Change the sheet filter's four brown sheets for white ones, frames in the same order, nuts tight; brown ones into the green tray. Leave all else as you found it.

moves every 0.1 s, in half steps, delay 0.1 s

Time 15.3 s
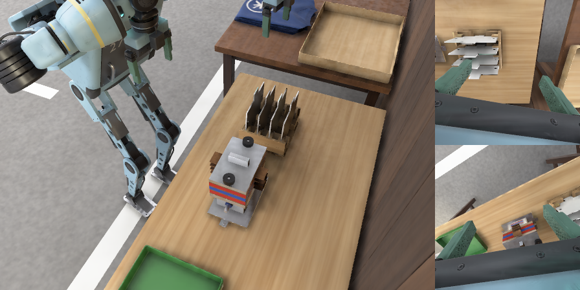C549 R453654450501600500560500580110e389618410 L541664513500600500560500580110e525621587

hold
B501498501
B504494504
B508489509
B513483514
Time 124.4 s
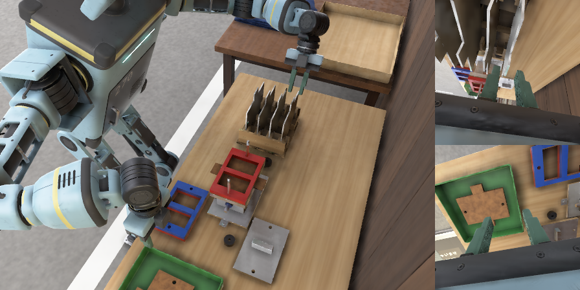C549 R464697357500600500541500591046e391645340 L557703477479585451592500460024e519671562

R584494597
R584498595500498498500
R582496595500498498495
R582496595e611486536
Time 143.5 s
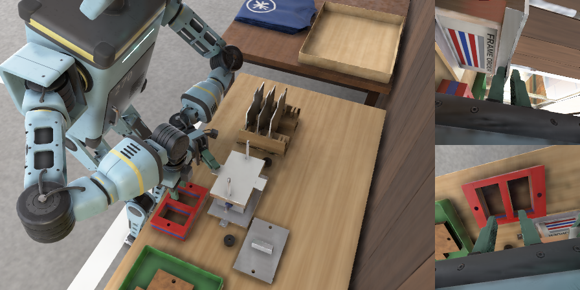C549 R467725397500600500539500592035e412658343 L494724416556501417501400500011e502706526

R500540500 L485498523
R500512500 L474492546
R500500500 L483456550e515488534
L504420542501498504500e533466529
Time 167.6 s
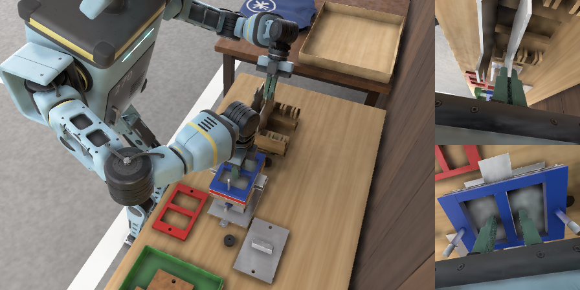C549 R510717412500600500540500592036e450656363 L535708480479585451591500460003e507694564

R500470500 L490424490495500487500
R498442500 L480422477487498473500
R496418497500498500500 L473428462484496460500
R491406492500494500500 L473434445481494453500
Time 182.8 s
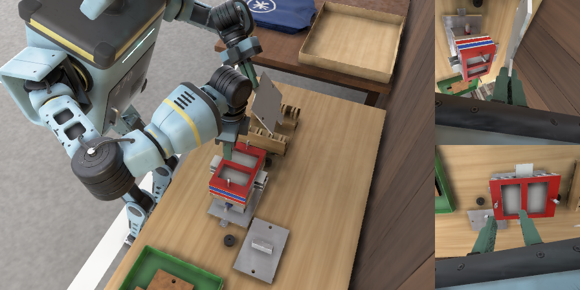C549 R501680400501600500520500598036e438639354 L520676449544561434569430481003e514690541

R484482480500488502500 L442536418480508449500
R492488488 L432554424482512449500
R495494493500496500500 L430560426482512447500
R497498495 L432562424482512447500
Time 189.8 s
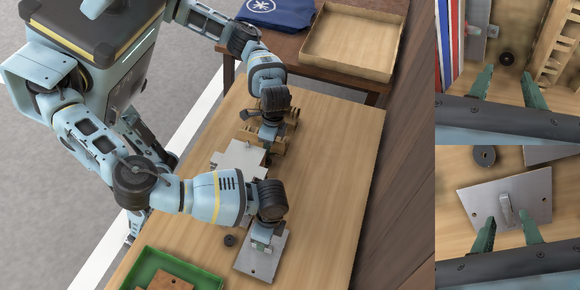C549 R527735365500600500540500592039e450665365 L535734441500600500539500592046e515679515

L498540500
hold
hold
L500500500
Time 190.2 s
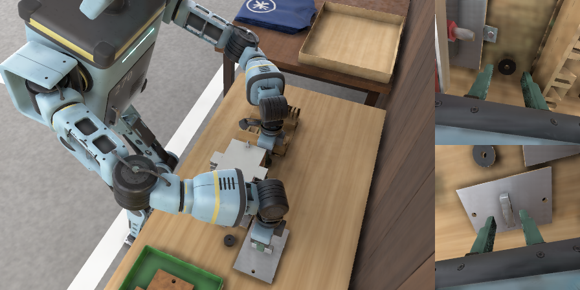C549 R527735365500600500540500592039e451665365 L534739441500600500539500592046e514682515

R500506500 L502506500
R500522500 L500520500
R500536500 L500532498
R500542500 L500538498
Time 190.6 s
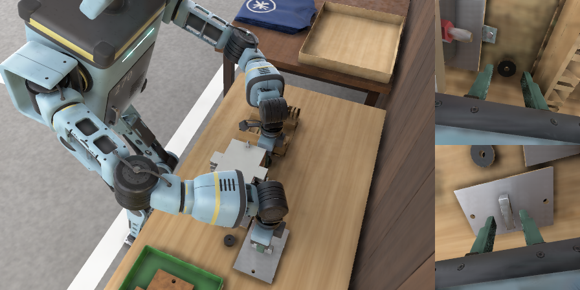C549 R527739365500600500540500592039e451667367 L535743441500600500540500592046e513684515

R502536500 L500534498
R500524500 L500524500
R500512500 L500512500
hold
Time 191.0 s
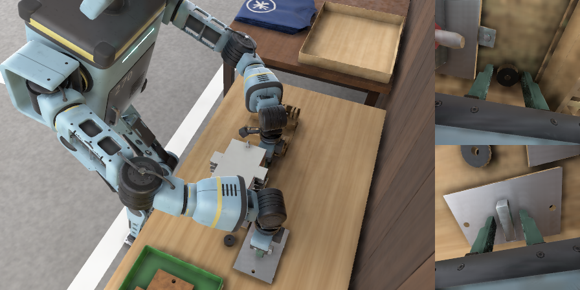C549 R527745365500600500540500592039e452670368 L535749441500600500539500592046e512686514

hold
R500500500500502500461 L500500500500500500466
hold
hold
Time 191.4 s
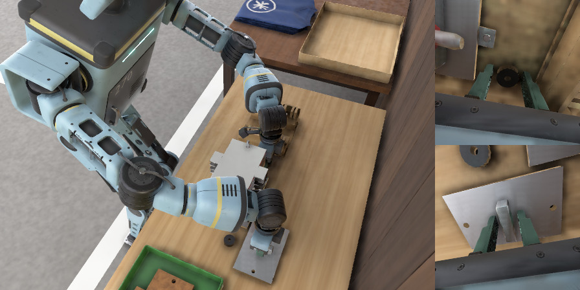C549 R527745365500600500540500592016e452670369 L535749441500600500539500592031e512686514

hold
hold
R500500500500500500500
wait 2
R500466500 L500468500
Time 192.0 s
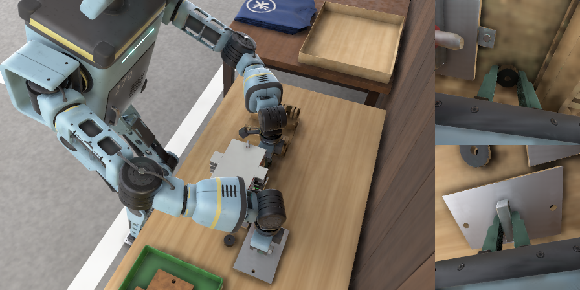C549 R527745365500600500540500592016e452670368 L535749441500600500539500592030e512686514

R500434500 L500436500
R504408499 L497416504500502500500e520462510
R502402500 L492416511e521462515
R502400500 L486412518500506502500e520464523
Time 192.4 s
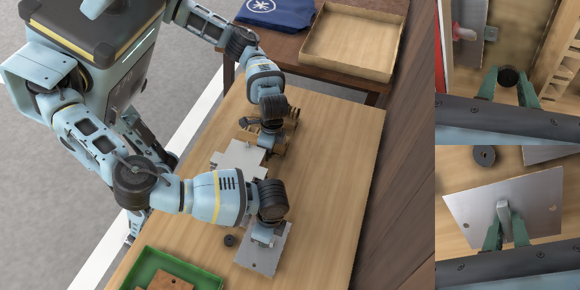C549 R527726365500600500540500592016e450662364 L534730442500600500541500591030e516679516

R502404502 L476410528500510502500e520468531
R500408502 L465408540500512500500e520468541
R497408505 L457410550502516500500e524452550
R494406521 L454408556502518500500e527426555
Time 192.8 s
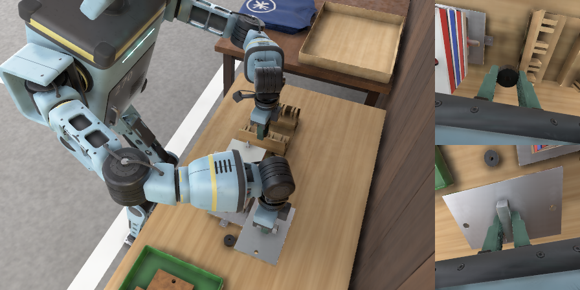C549 R527709366500600500540500592016e449652362 L527712449501600500549500587030e521671525

R487414542 L451412559502518500500e525410556
R477432569 L449410559500518502500e517412555
R468456593 L452414555500518502500e508420549
R462478611 L462432545502514502500e503442535
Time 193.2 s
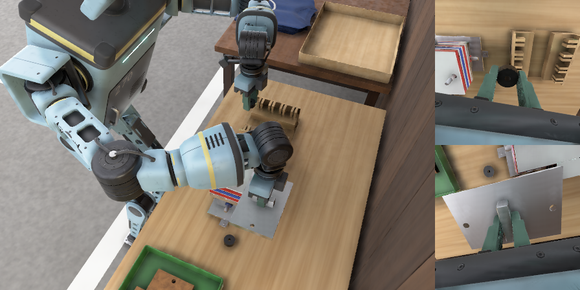C549 R522695380500600500540500592016e447646360 L517693462501600499560500580030e524652537

R460490614 L473454531502510502500e499454522
R459498616 L482472519502506502500e499466516
R462496611 L489480512500504500500e498472510
R473504582 L494490507
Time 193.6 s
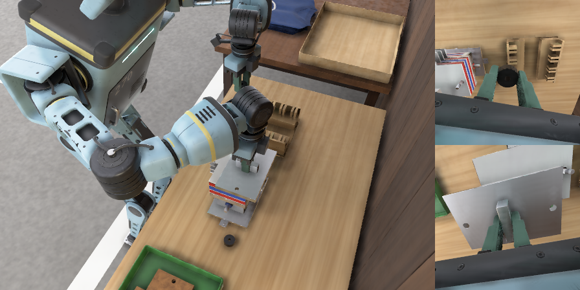C549 R513694404500600500540500592016e448646361 L512685467500600500565500576030e524644542

R484508548 L497496504
R493508523500500500500 L498496500
R496504511
R498500508
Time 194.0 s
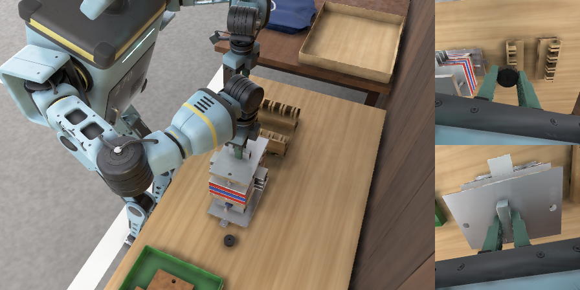C549 R510696411500600500540500592016e450647363 L512685467500600500565500576030e524644542

R499498506
hold
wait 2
R498498500
R498500500
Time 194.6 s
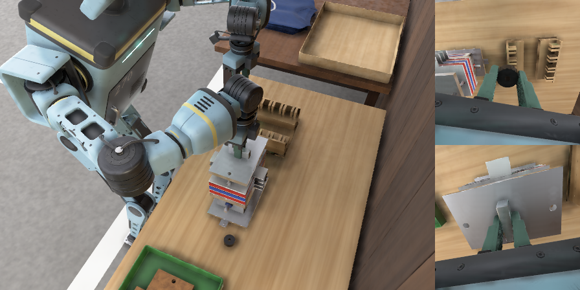C549 R510696412500600500540500592016e450647363 L512685467500600500565500576030e524644542

R498502500
R498504500
R500506502
R500506502
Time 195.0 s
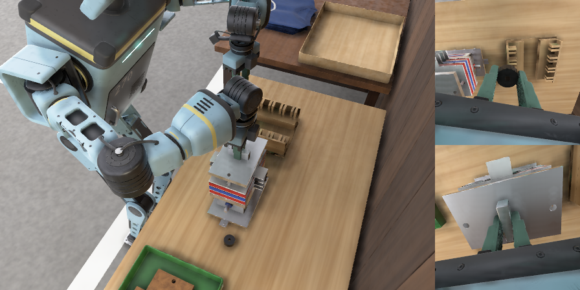C549 R510698412500600500540500592016e450648363 L512685467500600500565500576030e524644542

R500506500
R498506500
R498506500
R500506500
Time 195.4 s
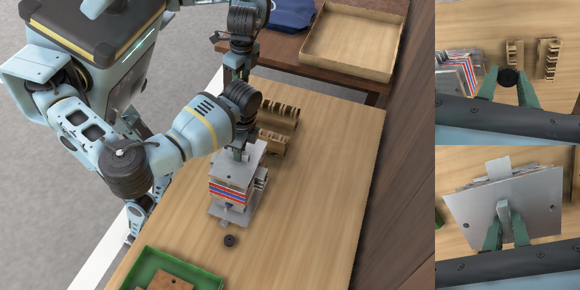C549 R510700412500600500540500592016e450649363 L512685467500600500565500576030e524644542

R500506500
R500504502
R500504502
R500506500
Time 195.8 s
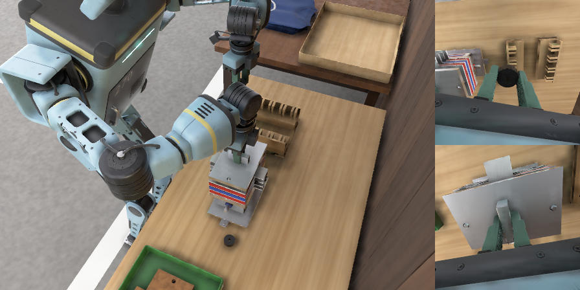C549 R510702412500600500540500592016e450650363 L512685467500600500565500576030e524644542

R500504500
hold
hold
R500500502
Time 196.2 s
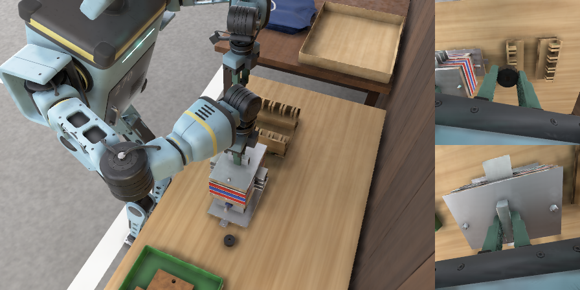C549 R510703412500600500540500592016e450651363 L512685467500600500565500576030e524644542

R500502500
R500504500
R498506500500500500524
hold
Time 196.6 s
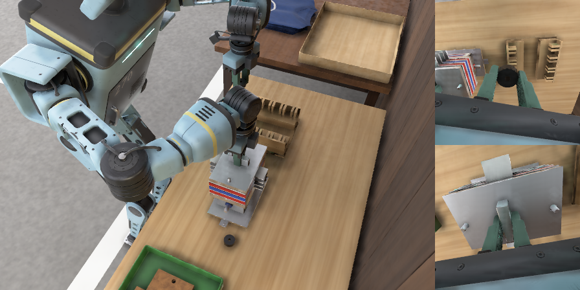C549 R510705412500600500540500592021e450651363 L512685467500600500565500576030e524644542

hold
hold
hold
hold
R500496500
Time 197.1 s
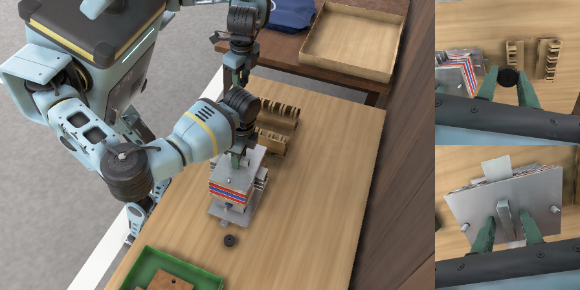C549 R510705412500600500540500592040e450651363 L512685467500600500565500576030e524644542

R496468497
R486440489500496500500e488464489 L501500496500496500500
R458438465500490500500 L503506478500468500500
R431452439500484500497 L505512456500438500500
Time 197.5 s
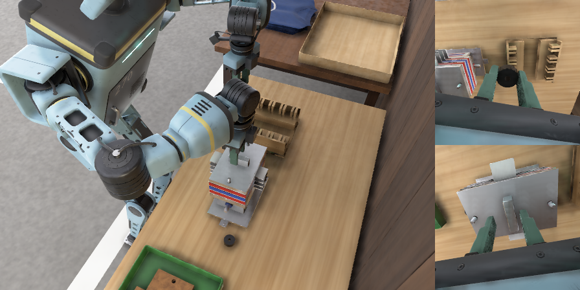C549 R504694407500600500535500594040e446646359 L512686464500600500551500586030e524644540

R418464425502480500500 L505516438500416500500
R412468424502478502500 L507516430498406500500e495496438
R413470427500478502500 L509518430498402500500e492496439
R417472429500480500500 L509518430498400500500e489498434
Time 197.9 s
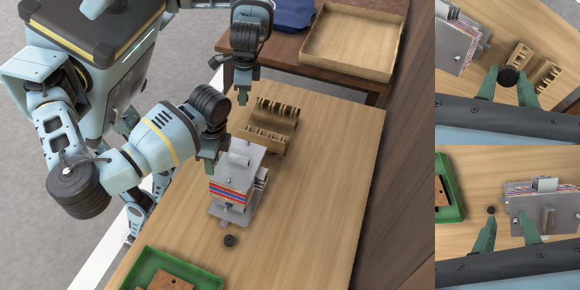C549 R487688392500600500522500598037e425644347 L514689451500600500492500600030e523644527

R432478443500484500500 L507520430498400500500e487502434
R453484460500488502500 L507516430498400500500e485504437
R472490476500492502500 L509518430498402500500e481504437
R484494487 L510518435500406500500
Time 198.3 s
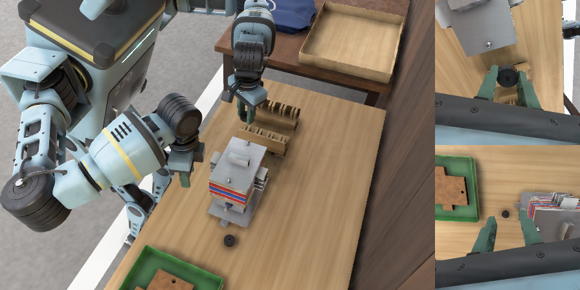C549 R476684382500600500512500599037e411644342 L515693435500600500426500567030e520644512

R489498492 L506518452500432500500
R495498495500498500500 L503518474498462500500
R498498498 L502514488498480500500
L501508494500490500500
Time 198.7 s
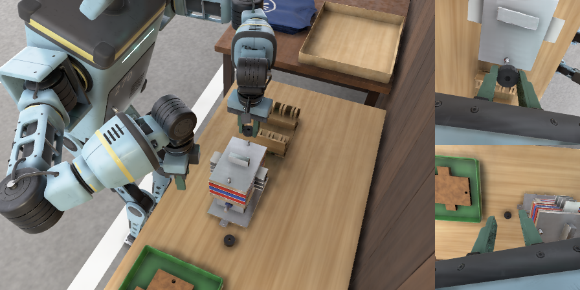C549 R475684381500600500511500599037e409644342 L517697428500600500407500536030e517646505

R500500500 L501504496500494500500
hold
L500500498
hold
hold
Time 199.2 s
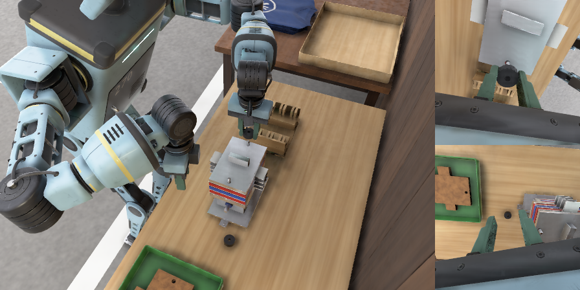C549 R475684381500600500511500599037e409644342 L517697428500600500406500534030e517647505

hold
L500502500
L500508500
L500512500
L500512500
L500510500
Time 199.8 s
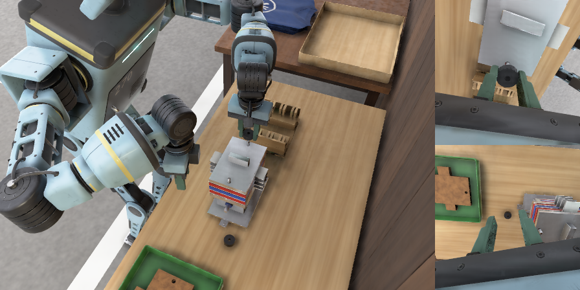C549 R475684381500600500511500599037e409644342 L517699427500600500406500534030e517648505

L500510500
L500510500
L500510500
L500510500
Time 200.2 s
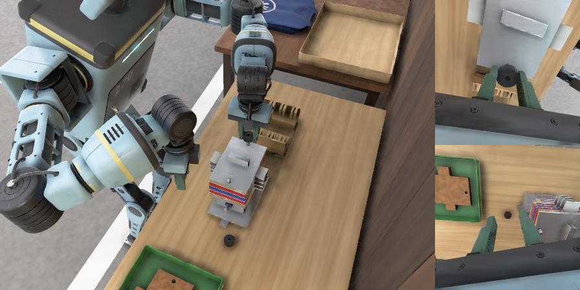C549 R475684381500600500511500599037e409644342 L517702428500600500406500534030e517649505

L500510500
L500510500
L500510500
L500510500
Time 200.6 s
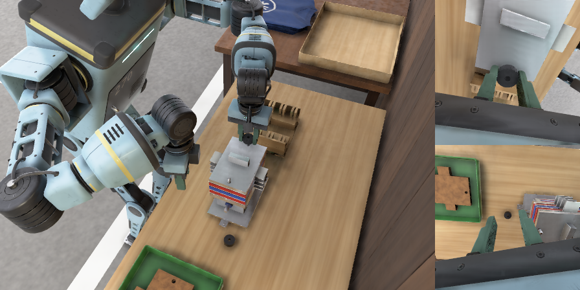C549 R475684381500600500511500599037e409644342 L517704427500600500406500534030e517650505

L500510500
L500510500
L502508500
L502510500
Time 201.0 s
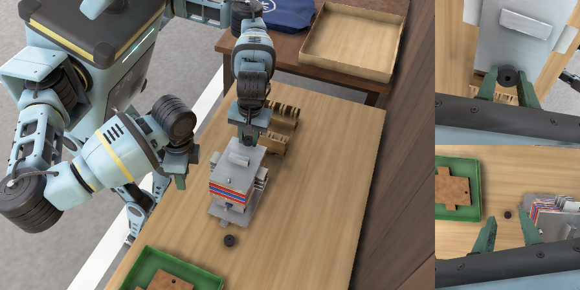C549 R475683381500600500511500599037e409644342 L517705427500600500406500534030e517651504

L500500500
hold
hold
hold
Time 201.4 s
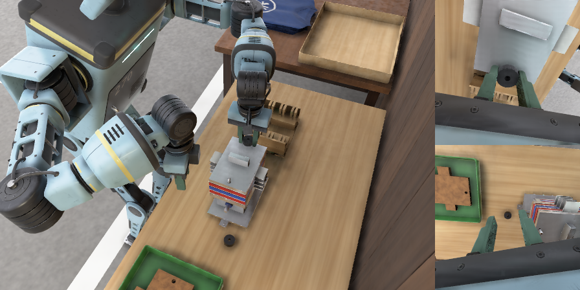C549 R475684381500600500511500599037e409644342 L517705427500600500406500534030e517651504

hold
hold
L502500500500546500500
L502500500500594498500
L502500500500612498500e500496500
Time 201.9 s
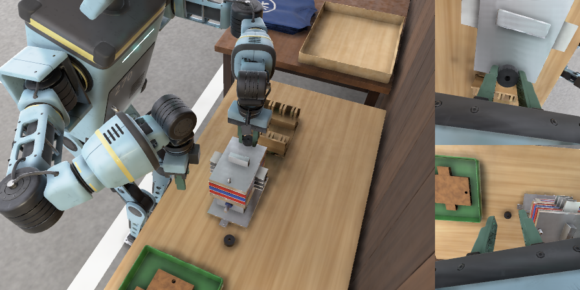C549 R475684381500600500511500599037e409644342 L517705427500600500417500556030e517652505

L502500500500612498500
L500500500500612498500
L500500498500614498500e498498498
L500500498500614498500
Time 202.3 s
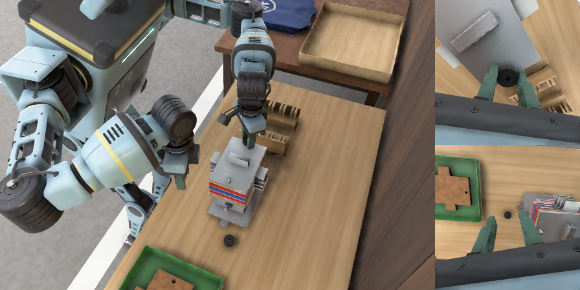C549 R475684381500600500511500599037e409644342 L517705427500600500487500599030e517651504

L500500498500612498500
L500500498500614500500e500496500
L500500500500618500500
L500500500500618498500
